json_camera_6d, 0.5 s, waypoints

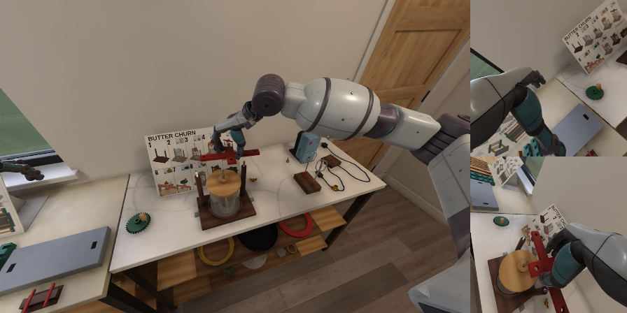R -22 -18 617, 0 77 64, -85 -34 41, 52, tips 21 22 153, 33 94 155, 10 95 154. L -578 116 429, 0 77 64, 5 64 -77, 119, tips 21 28 143, 30 -144 145, 6 -144 146. Base. Head -18 40. Camera 677, 0 -77 -64
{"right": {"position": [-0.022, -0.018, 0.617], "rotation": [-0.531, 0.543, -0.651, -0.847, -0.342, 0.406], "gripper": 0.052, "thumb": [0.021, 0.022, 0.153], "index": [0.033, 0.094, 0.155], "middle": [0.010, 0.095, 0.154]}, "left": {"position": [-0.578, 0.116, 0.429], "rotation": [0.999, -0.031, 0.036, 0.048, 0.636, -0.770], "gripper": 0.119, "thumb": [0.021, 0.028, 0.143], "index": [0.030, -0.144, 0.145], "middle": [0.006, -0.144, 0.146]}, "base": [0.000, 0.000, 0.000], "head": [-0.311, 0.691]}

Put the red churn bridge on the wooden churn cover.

{"right": {"position": [-0.058, 0.002, 0.623], "rotation": [-0.394, 0.588, -0.707, -0.919, -0.253, 0.302], "gripper": 0.037, "thumb": [0.023, 0.046, 0.148], "index": [0.034, 0.083, 0.153], "middle": [0.009, 0.081, 0.151]}, "left": {"position": [-0.578, 0.116, 0.429], "rotation": [0.999, -0.032, 0.036, 0.048, 0.637, -0.769], "gripper": 0.119, "thumb": [0.021, 0.028, 0.143], "index": [0.030, -0.144, 0.144], "middle": [0.006, -0.144, 0.146]}, "base": [0.000, 0.000, 0.000], "head": [-0.309, 0.691]}
